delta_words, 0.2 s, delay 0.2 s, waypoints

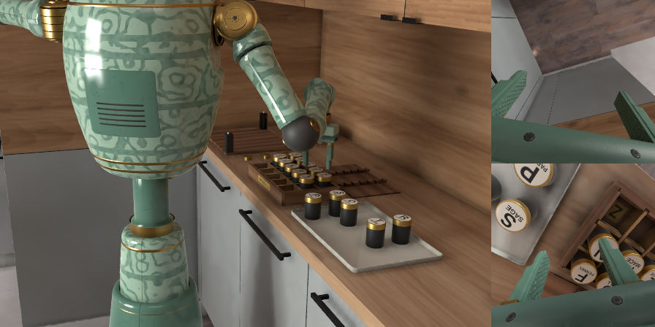R 217 541 1729, 1 100 0, -90 1 44, 62. L -530 311 2082, 0 100 0, -98 0 20, 110. Base. Camera 674, 0 30 95, 100 -1 0

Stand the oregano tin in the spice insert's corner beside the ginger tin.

R right 44 down 9 near 90 cw 1 L near 1 B500500500
